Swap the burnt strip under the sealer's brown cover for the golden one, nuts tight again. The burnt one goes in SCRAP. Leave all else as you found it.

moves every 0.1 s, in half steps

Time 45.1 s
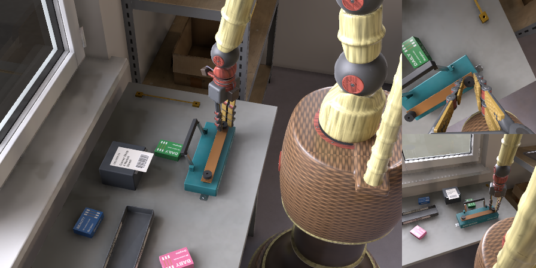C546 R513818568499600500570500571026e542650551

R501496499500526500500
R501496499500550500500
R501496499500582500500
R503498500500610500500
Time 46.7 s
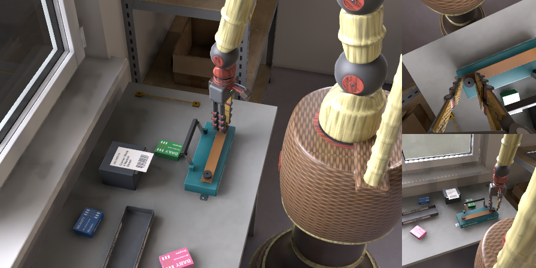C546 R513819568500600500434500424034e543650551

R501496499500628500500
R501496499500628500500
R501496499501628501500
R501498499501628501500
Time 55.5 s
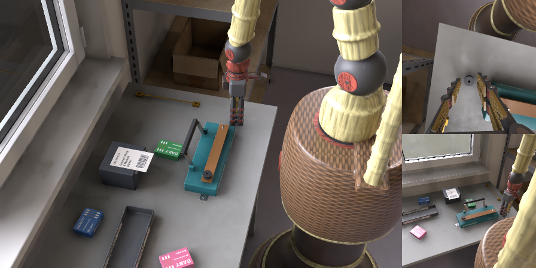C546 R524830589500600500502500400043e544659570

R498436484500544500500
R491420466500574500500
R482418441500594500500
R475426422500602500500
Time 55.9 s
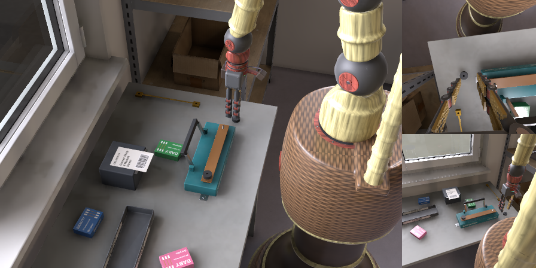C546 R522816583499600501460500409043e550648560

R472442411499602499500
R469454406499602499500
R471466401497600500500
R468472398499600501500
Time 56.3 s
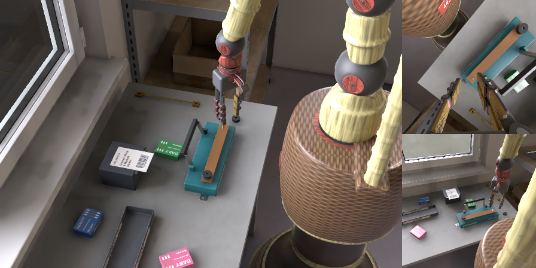C546 R516806564500600501410501456043e551640545

R469480397497600500500
R466486397497600500500
R468492398499600501500
R468498398499600501500
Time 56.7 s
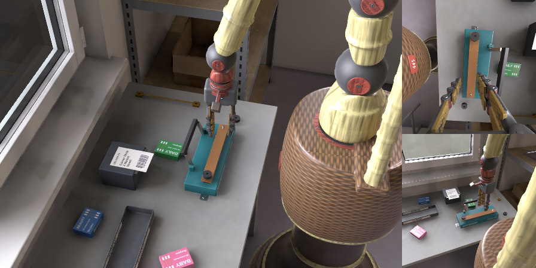C546 R509804544500600502403500524043e549638533

R466504397499600501500
R467516400497600503500
R467526403497600503500
R477536424497588500500
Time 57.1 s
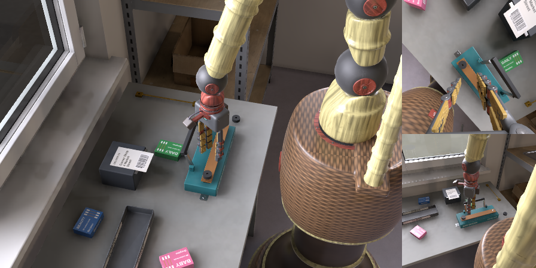C546 R502806524500600502440499580043e544641522

R484540448497568500500
R494536475499542501500
R500522492
R500508500497504503500
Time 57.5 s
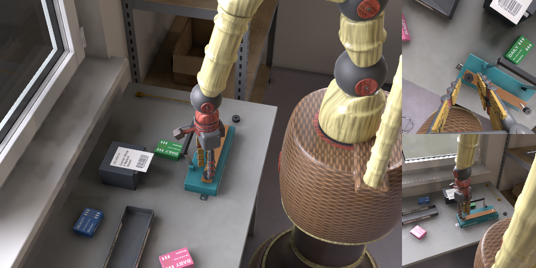C546 R500814517500600501470499595043e537646518

R501502501
hold
R501500501500500500500
hold
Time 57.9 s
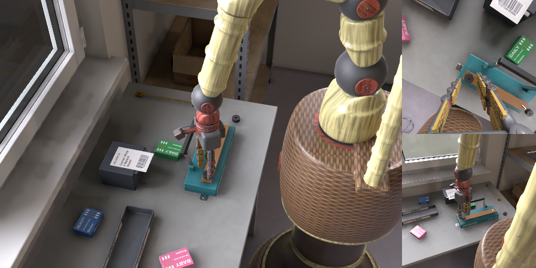C546 R500814517500600500470500595043e537647518

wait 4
R503496503
hold
hold
hold
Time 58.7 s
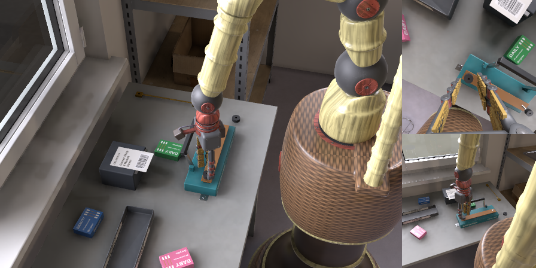C546 R500814517500600500470500595043e537647518

R501504501
R501512501
R500520500
R500520500
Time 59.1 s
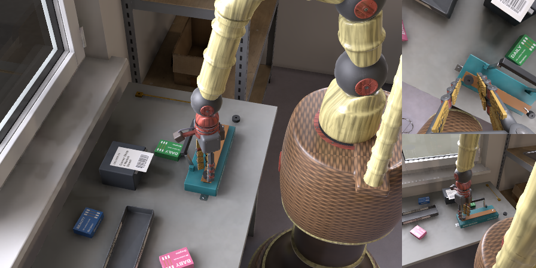C546 R499817517500600500470500595043e535649518

R503516500
R504508501
hold
R501498501
hold
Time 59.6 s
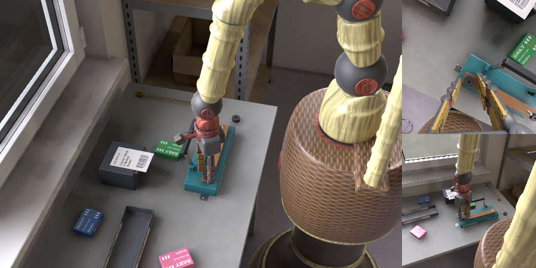C546 R500820517500600500470500595043e533650518

R500498500500502500500
hold
R501496501
hold
R503496503500500500472
hold
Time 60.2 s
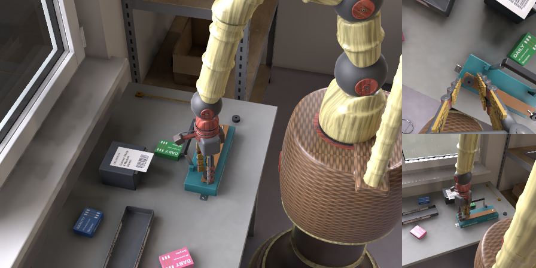C546 R500819517500600500471500596043e533651518

hold
hold
hold
hold
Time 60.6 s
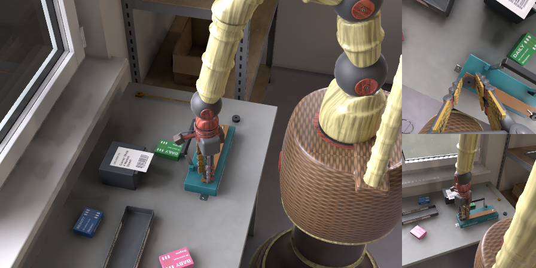C546 R500819517500600500471500596032e533651518

hold
hold
hold
hold
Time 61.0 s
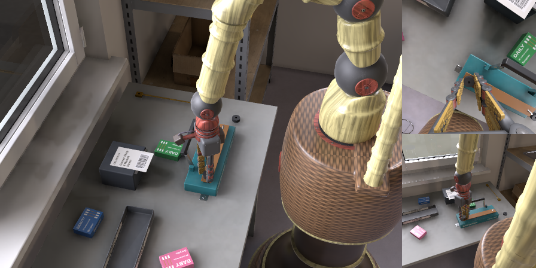C546 R500819517500600500471500596026e533651518

hold
hold
R501496501500496500500
R501496501500490500500
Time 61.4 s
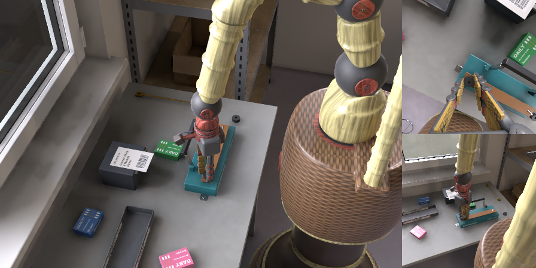C546 R500820517500600500470500595026e533651518

R501496501500474500500
R501496501499458501500
R501496501499432501500
R501496501500402500500
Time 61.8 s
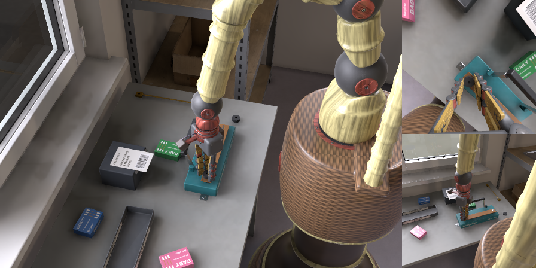C546 R500819517500600500438500579026e533651518

R501496501500380500500
R500496500500374500500
R500496500499372499500
R500496500499372499500
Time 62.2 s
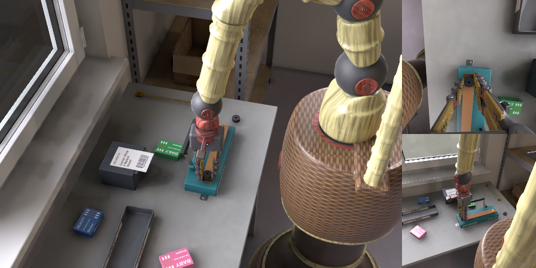C546 R499819517500600501400500504026e533650518

R500496500499372499500
R500496500499372499500
R500496500499372499500
R500496500500372500500
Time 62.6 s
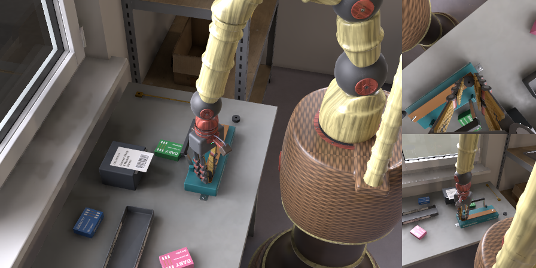C546 R499819517500600500434500425026e532650518

R501496501500372500500
R501496501500372500500
R501496501500372500500
R501496501499372499500
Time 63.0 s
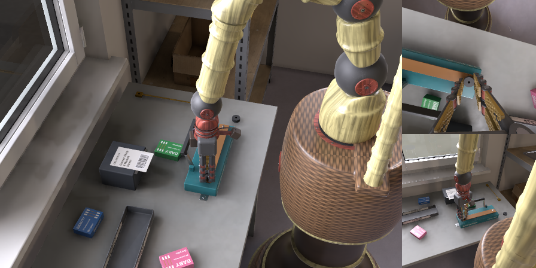C546 R499819517500600500516500401026e532650518

R501496501500372500500
R501496501500372500500
R501496501500372500500
R501496501500370500500
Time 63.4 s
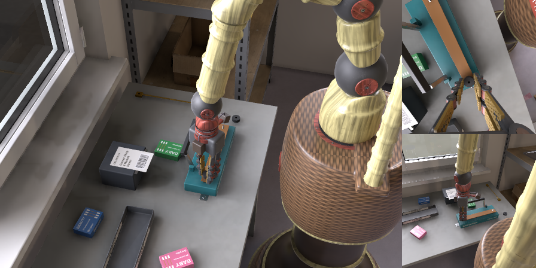C546 R499819517499600500586501449026e532650518

R500496503499370499500
R500496503499372499500
R500496503500372500500
R499496501501372501500
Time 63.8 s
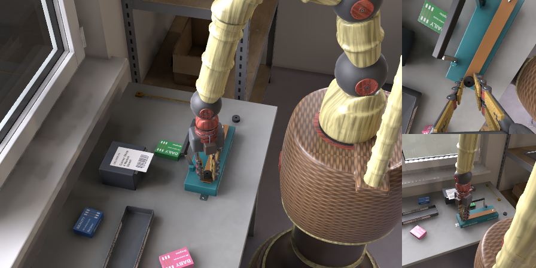C546 R499819517500600500594500535026e532650518

R499496501501372501500
R499496501500372500500
R499496501500386500500
R499496501499410501500
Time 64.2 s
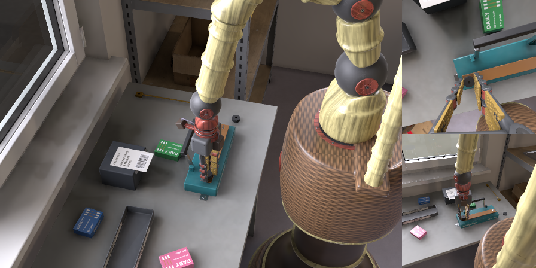C546 R500819517501600500539500592026e532650518

R499496501500444503500
R499496501500474503500
hold
hold
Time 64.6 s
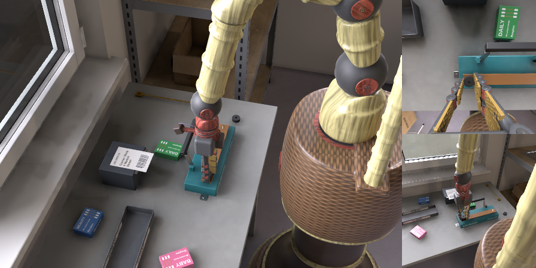C546 R500819517500600500521500598026e532650518

R501498501500500500500
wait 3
R500496500499504501510
R499496501499510501508
R499496501499528501500
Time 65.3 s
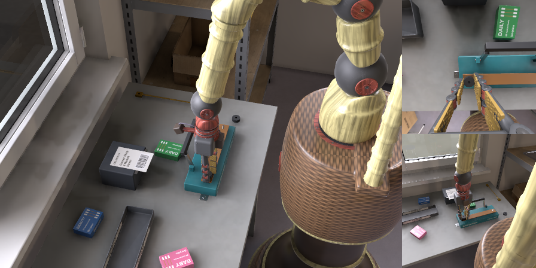C546 R500819517500600500523500597026e532650518

R499496501500550500500
R500496500500584500500
R504498501500612500500
R504498501501626501500
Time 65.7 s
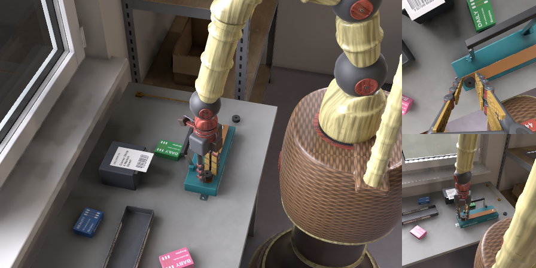C546 R499819517500600500569500573034e532650518

R503498503501628501500
R501496501500628500500
R503496503500630500500
R503496503500630500500
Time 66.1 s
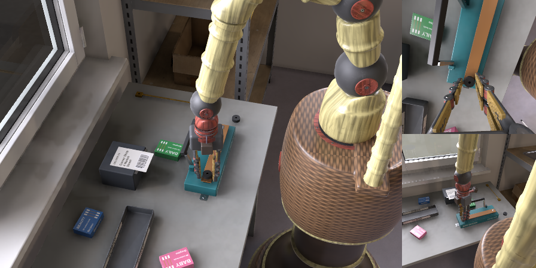C546 R499819517500600500600500493034e532650518

R504498501500628500500
R503498500500628500500
R501498501500628500500
R501496501500628500500
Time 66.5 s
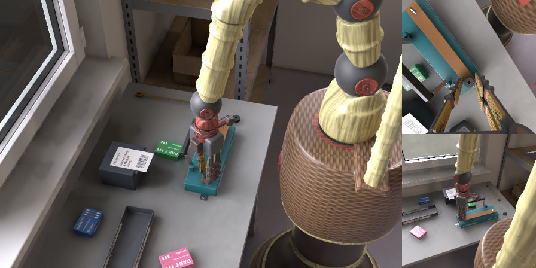C546 R499819517500600500557500418034e532650518

R503496503500630500500
R504496501500630500500
R504498501500628500500
R503498500500628500500
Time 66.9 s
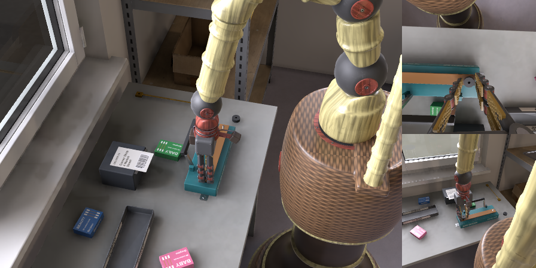C546 R499819517500600500472500404034e532650518

R501498501500628500500
R501496501500628500500
R503496503500630500500e503504500
R503496500500630500500
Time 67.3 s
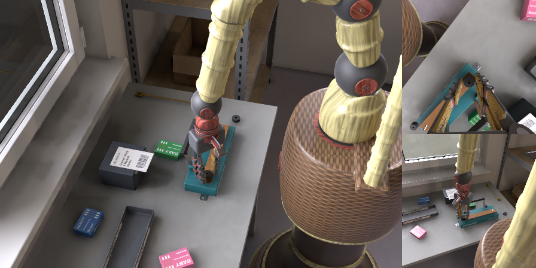C546 R499819517500600500408500461034e533650518

R503498500500628500500
R500496500500628500500
R501498501500624500500
R501496501500602500500
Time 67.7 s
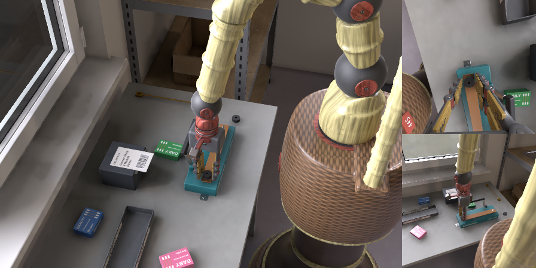C546 R499819517500600500411500546034e533650518

R504496501500572500500
R501496501500540500500
R501498501
hold
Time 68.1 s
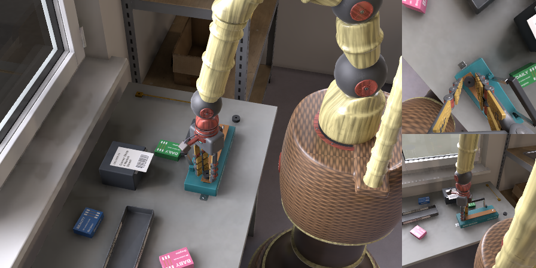C546 R499819517500600500432500573034e533650518

hold
hold
R503496500500496500487
R503496500500490500500
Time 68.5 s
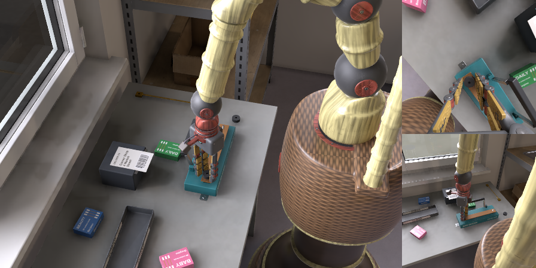C546 R499819517500600500431500572034e533650518

R501498501500474500500
R503498503500452500500
R503498503500418500500
R503496503500390500500
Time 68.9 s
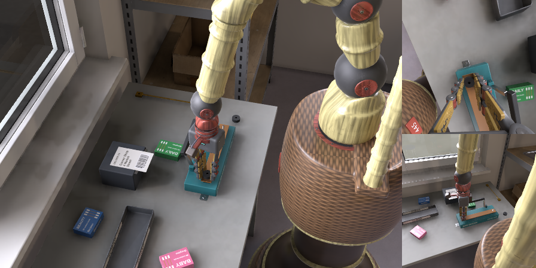C546 R499819517500600500407500538026e533650518

R503496503500374500500
R503496503500372500500
R503496503499370501500
R501496501499370501500
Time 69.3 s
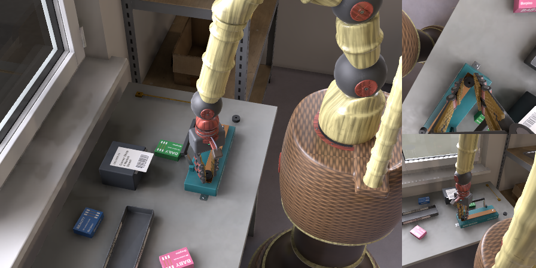C546 R499819517500600500412500452026e533650518

R501496501500372500500
R501496501500372500500
R501496501500372500500
R501496501500370500500
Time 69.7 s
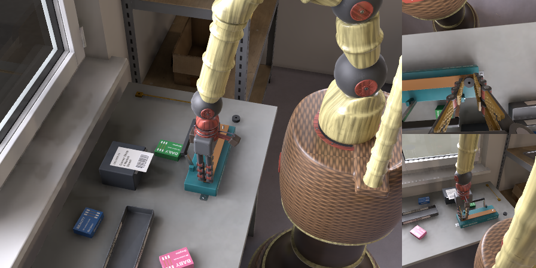C546 R499819517500600500481500402026e533650518

R501496501500370500500
R501496501500370500500
R501496501500372500500
R501496501500372500500
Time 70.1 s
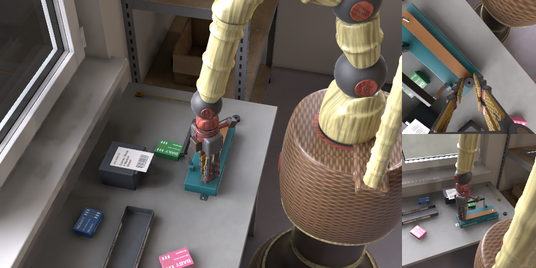C546 R499819517500600500564500424026e533650518

R501496501500372500500
R503496500500370500500
R503496500500370500500
R503496500500370500500
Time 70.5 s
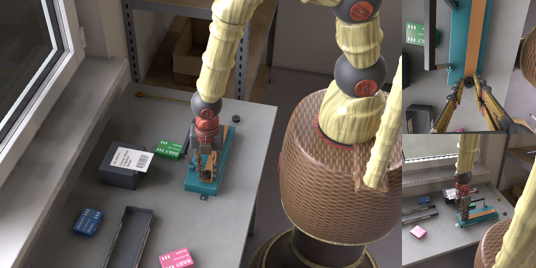C546 R499819517499600500600501502026e533650518

R503496500500372500500
R503496500500372500500
R503496500500372500500
R503496500500376500500
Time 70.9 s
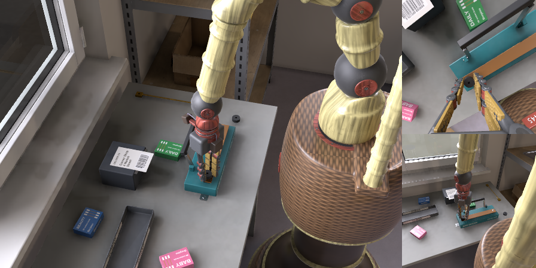C546 R499819517499600500562500579026e533650518

R503496500500398500500
R503496500500426500500
R503496500500460500500
hold
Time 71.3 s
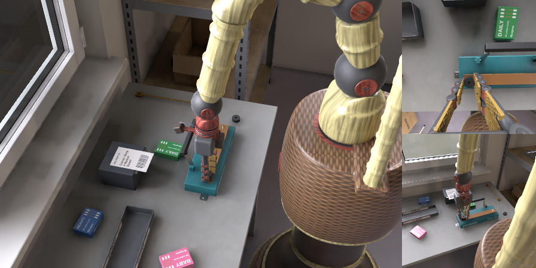C546 R499819517499600500522500598026e533650518

hold
hold
R503496500500504500510
R503496500500510500508
R503496500500528500500
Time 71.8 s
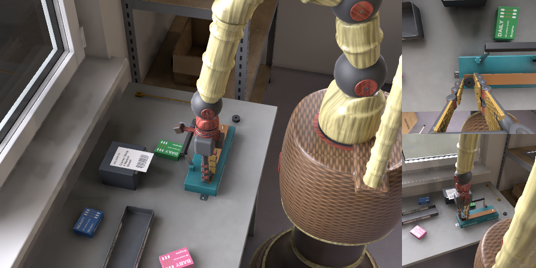C546 R499819517499600500524500597026e533650518

R503496500500550500500
R501496501500584500500
R500498503500610500500
R500498503500626500500
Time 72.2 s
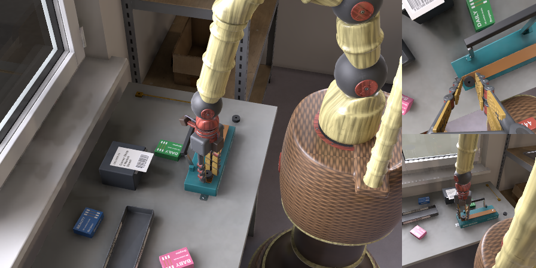C546 R499819517500600500569500573034e533650518

R503498503500628500500
R503496503500628500500
R503496503500628500500
R501496501500630500500
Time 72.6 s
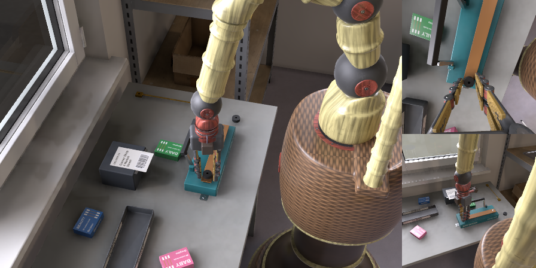C546 R499819517500600500600500493034e533650518

R501496501500630500500
R501496501500628500500
R503498503500628500500
R503498503500628500500
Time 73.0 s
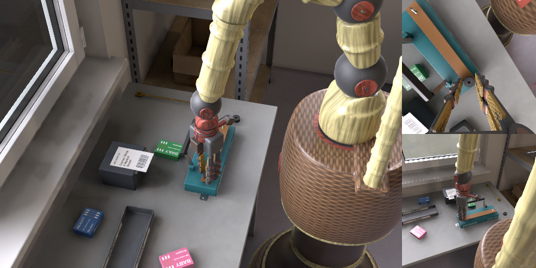C546 R499819517500600500557500418034e533650518

R503498503500630500500
R501496501501630501500
R503496500500628500500
R503496500500628500500
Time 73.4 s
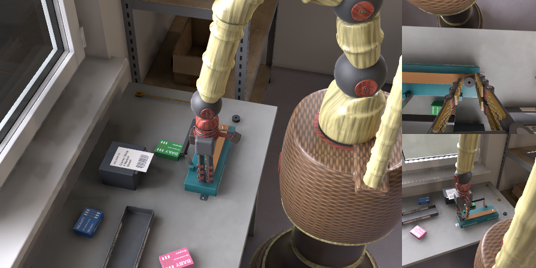C546 R499819517500600500473500404034e533650518

R504498501500628500500
R503498503500630500500
R501496501500630500500
R501496501500628500500
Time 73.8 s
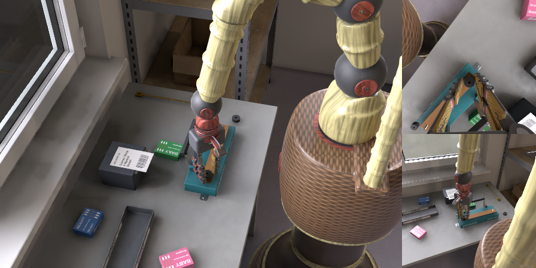C546 R499819517500600500408500461034e533650518

R503496500500628500500
R503498500501628501500
R501496501501624501500
R501498501500602500500
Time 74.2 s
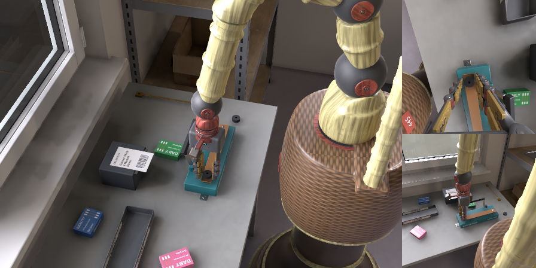C546 R500819517500600500411500546034e533650518

R501496501500574500500
R503498500500540500500
hold
hold
